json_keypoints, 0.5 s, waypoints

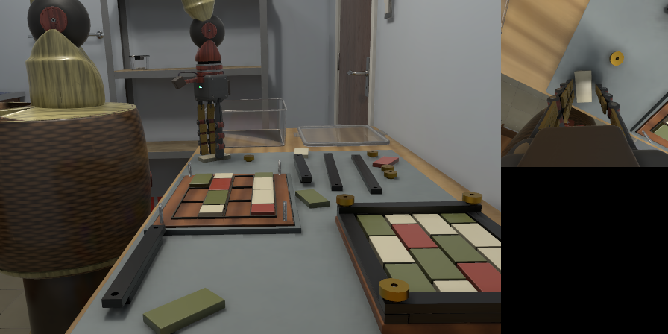R 359 -31 42, 1 0 -100, 26 -97 1, 48. Camera 140 -1132 268, 26 93 -24, 96 -28 -3
{"arm": {"points": [357.9, -30.1, 162.3, 349.8, 2.1, 42.1, 367.5, -63.4, 42.5]}}

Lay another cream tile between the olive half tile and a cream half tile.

{"arm": {"points": [358.0, -29.7, 159.5, 353.0, -10.2, 39.3, 364.3, -50.5, 39.6]}}
